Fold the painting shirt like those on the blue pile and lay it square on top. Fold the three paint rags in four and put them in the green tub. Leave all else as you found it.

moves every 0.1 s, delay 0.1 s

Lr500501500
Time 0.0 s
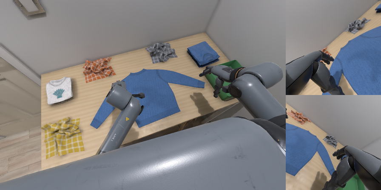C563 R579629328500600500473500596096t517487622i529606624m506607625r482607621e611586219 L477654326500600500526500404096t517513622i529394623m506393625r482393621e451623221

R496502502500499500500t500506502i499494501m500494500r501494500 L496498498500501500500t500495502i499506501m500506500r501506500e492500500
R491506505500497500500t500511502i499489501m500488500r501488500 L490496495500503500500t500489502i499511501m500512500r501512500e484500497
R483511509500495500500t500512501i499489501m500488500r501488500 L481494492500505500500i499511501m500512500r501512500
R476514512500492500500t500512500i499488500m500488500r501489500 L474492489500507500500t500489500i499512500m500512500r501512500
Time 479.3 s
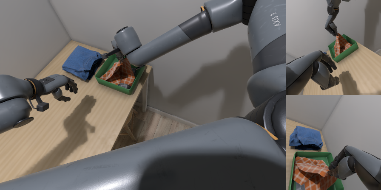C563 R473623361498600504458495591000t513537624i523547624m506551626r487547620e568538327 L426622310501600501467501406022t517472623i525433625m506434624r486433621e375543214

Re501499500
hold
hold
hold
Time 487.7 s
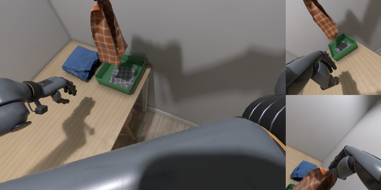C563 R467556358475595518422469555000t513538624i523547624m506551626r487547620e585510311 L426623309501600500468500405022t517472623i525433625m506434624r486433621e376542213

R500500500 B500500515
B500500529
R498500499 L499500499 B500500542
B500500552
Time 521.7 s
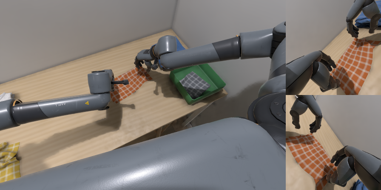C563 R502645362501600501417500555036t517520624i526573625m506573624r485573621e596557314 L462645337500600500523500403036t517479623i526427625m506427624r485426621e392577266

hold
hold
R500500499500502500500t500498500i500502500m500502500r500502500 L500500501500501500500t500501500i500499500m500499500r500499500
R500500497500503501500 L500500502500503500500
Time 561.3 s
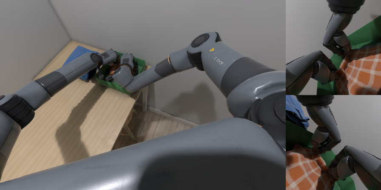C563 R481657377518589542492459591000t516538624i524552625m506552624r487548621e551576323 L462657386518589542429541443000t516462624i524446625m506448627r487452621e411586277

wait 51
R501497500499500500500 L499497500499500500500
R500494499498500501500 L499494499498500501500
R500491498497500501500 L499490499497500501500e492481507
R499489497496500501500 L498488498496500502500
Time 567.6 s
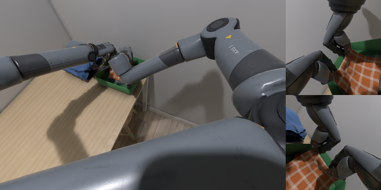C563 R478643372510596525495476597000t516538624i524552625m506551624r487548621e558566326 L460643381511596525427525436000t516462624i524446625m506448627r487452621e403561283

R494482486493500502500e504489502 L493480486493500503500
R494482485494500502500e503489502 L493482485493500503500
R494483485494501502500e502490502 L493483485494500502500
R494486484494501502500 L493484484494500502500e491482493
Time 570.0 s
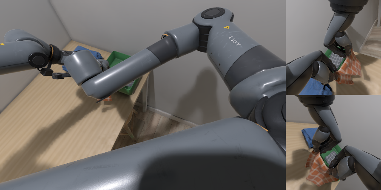C563 R457619322497600492497508600000t516538624i524552625m506551624r487548621e547562327 L438619331497600492426492434000t516462624i524446625m506447627r487452621e380532250

R499511494498500501500 L498511493497500501500
R500514497498500501500 L499513496
R500515499498500501500e501504499 L500514498498500501500
R499514499 L500514499
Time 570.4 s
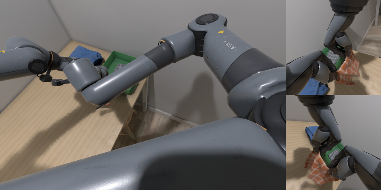C563 R456624319495599489497511599000t516538624i524552625m506551624r487548621e546565326 L437624328496599489426489434000t516462624i524446625m506447627r487452621e379533251

R500511499499500500500 L500512499
R501509499 L499509499499500500500
R500505500 L499504499
L500501500
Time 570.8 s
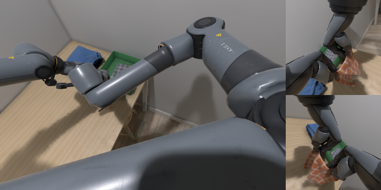C563 R456628319495599487497512599000t516538624i524552625m506551624r487548621e546566326 L437628328495599487426488434000t516462624i524446625m506447627r487452621e380535252

hold
hold
hold
hold
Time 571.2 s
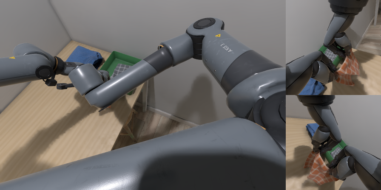C563 R456629319495599487497513599000t516538624i524552625m506551624r487548621e546566326 L437628328495599487426488434000t516462624i524446625m506447627r487452621e380535252

R501500500
L501499500
R501499500
R501499500
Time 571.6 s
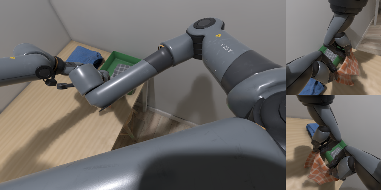C563 R456629319495599487497513599000t516538624i524552625m506551624r487548621e546566326 L437628328495599487426488434000t516462624i524446625m506447627r487452621e380535252

hold
R501500500 L501500501
hold
L500500500
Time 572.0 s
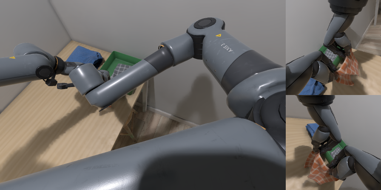C563 R456629319495599487497512599000t516538624i524552625m506551624r487548621e546566326 L437628328495599487426488434000t516462624i524446625m506447627r487452621e380535253

hold
hold
hold
hold
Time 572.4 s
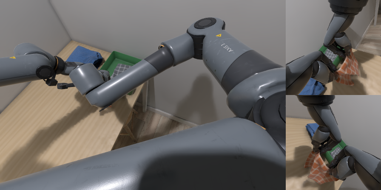C563 R456629319495599487497512599000t516538624i524552625m506551624r487548621e546566326 L437628328495599487426488434000t516462624i524446625m506447627r487452621e380535252

hold
hold
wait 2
R501502501 L501502502
R502504504 L502504504
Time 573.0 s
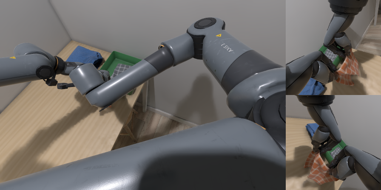C563 R456629319495599487497512599000t516538624i524552625m506551624r487548621e547566326 L437628328495599487426488434000t516462624i524446625m506447627r487452621e380535253

R503507507501499500500 L503507507501500500500
R504509509 L504509509
R505510510501500500500 L505510510501500500500
R506510511501500500500 L505510512502500500500
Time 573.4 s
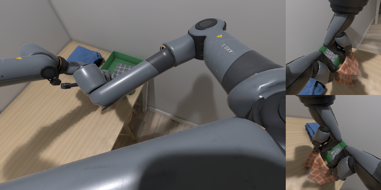C563 R457632322495599488496512599000t516538624i524552625m506551624r487548621e549567326 L439632331495599488426488434000t516462624i524446625m506447627r487452621e381538257

R506509512502500500500 L506509513502500499500e505504512
R507508514 L506508513502500499500
R506507514502499499500 L506507514502500499500
R507507514 L506507514502500500500
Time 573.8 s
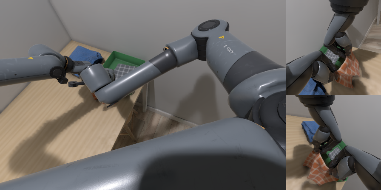C563 R460635327495599490497510599000t516538624i524552625m506551624r487548621e551568326 L441635336496599490426491434000t516462624i524446625m506447627r487452621e383540261

R507506515502500499500e505497501 L506506515502500500500
R507505516e505496501 L506505516502500499500
R507504516502500500500e505497501 L506504516502500499500
R507505515502500499500 L507504516502500499500
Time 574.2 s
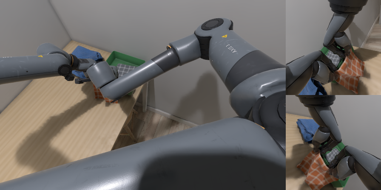C563 R463638334497600493496507600000t516538624i524552625m506551624r487548621e554566326 L444638344497600493426493434000t516462624i524446625m506447627r487452621e386544267

R507504516502500499500 L507505515502500499500
R507504516 L506505515502500500500
R507504515502500499500 L506504516503500500500
R508504515 L507504516
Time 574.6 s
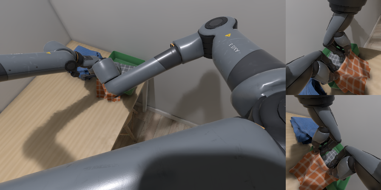C563 R465640340498600495496505600000t516538624i524552625m506551624r487548621e555566326 L447640349498600495426495433000t516462624i524446625m506447627r487452621e389546271

R508504516502500500500 L507504516502500499500
R507504515502500499500 L507504515502500499500
R506503514 L506503514502500499500
R505502512501500500500 L505503512e507503507
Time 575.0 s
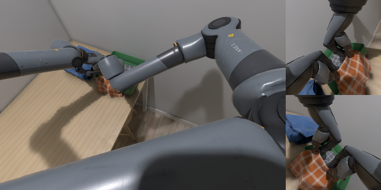C563 R468642348499600498496502600000t516538624i524552625m506551624r487548621e557566326 L450642357499600498425498433000t516462624i524446625m506447627r487452621e393550276

R505502509501500500500 L504502509502500500500e506500506
R503501506 L502501507
R501500503501500500500
hold
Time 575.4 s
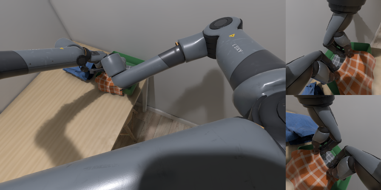C563 R470643352499600499496501600000t516538624i524552625m506551624r487548621e558566326 L451643361500600500425500433000t516462624i524446625m506447627r487452621e395551278

hold
hold
R501500500
hold
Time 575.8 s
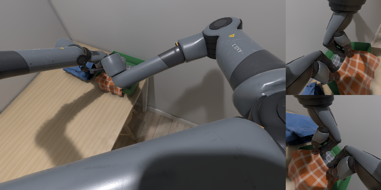C563 R470643352499600500496500600000t516538624i524552625m506551624r487548621e558566326 L451643361500600500425500433000t516462624i524446625m506447627r487452621e395551278

hold
L501500500
hold
hold
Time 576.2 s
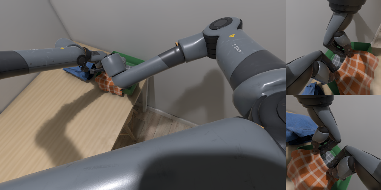C563 R470643352499600500496500600000t516538624i524552625m506551624r487548621e558566326 L451643361500600500426500433000t516462624i524446625m506447627r487452621e395551278

hold
hold
R502500502499500500500 L501500502499500500500
R503500504 L502500505498500500500
R504501508498500501500 L503501508497500501500
